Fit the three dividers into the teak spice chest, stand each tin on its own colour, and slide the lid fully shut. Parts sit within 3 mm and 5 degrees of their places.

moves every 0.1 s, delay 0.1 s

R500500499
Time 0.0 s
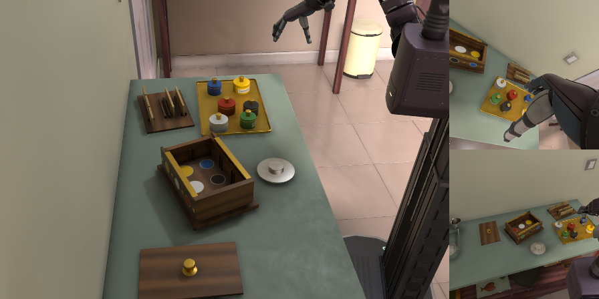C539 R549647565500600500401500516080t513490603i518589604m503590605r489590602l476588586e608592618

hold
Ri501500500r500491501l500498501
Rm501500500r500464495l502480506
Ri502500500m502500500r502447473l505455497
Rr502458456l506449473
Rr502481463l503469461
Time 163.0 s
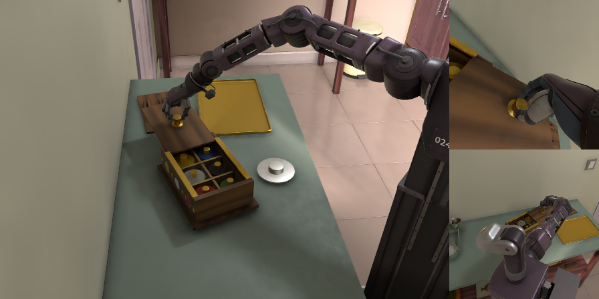C539 R464697532494599509401496487021t513523604i520556605m505557605r492531553l482533544e548621532

R511503477495500498500
R514503473496500498500
R519501464
R523499456e502486500
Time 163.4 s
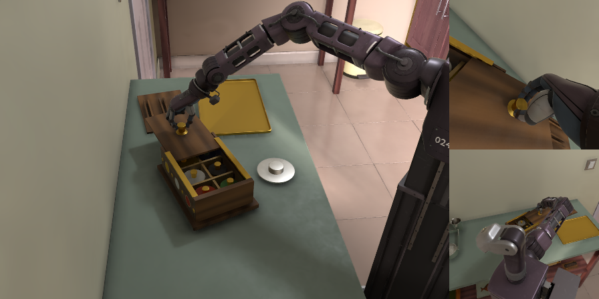C539 R468699523497600503401498487021t513523604i520556605m505557605r492531553l482533544e549618532

R526499449e504494503
R526499449
R524499453
R521499458
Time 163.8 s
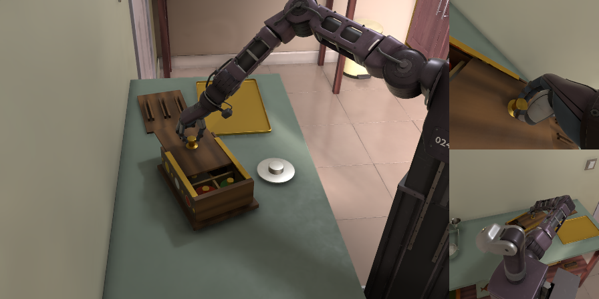C539 R478698505497600503401498487021t513523604i520556605m505557605r492531553l482533544e551616533

R517499465
R514499472
R510499481
R507499487
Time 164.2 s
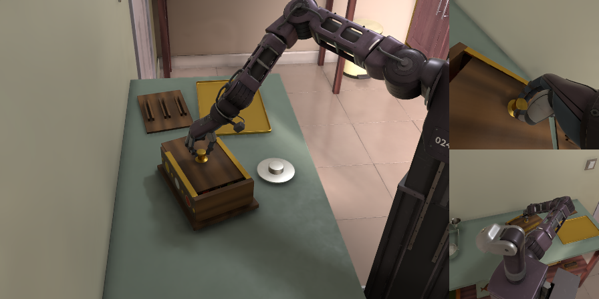C539 R484698493497600503401498487021t513523604i520556605m505557605r492531553l482533544e550618533

R505499493
R503499496
hold
hold
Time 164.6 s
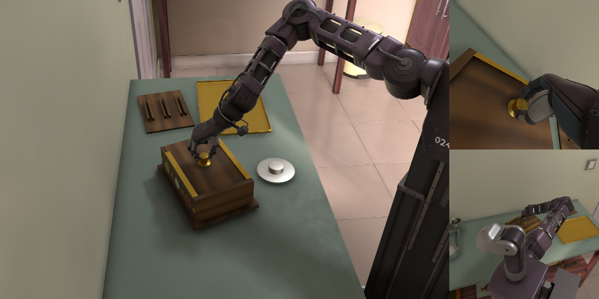C539 R485698490497600503401498488020t513524604i520556605m505557605r492531553l482533544e550618533

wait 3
R502500497t501508498i500496499m500495498r500499501
Rt500501500i500500501m500499500r500500501
Rt500498500i500502500m500502500r500501500
Rt500496500i500504500m500504500r500501499
Rt501492500i500508499m500506499r500501500l500500501
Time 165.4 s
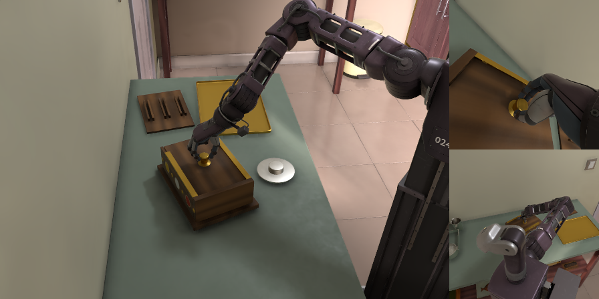C539 R486698489497600503401498487024t512522604i520558605m504560606r492531554l482533544e550618532

Ri500506500m501506499r500501501l500499502
Rm501503500r500501500l500499504
Rm501500500r500501500
R501495499m500499500r500501500
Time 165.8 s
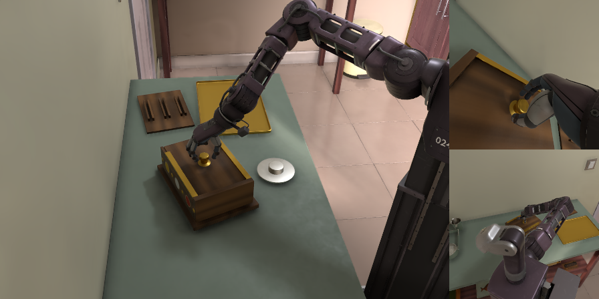C539 R486698489498600503401498487037t513515604i520565605m505566605r492532554l482532547e549618532

R501487499r500502502l501500501
R501477499r500501501l501500501
R501468500l500500501
R501464499l500500501
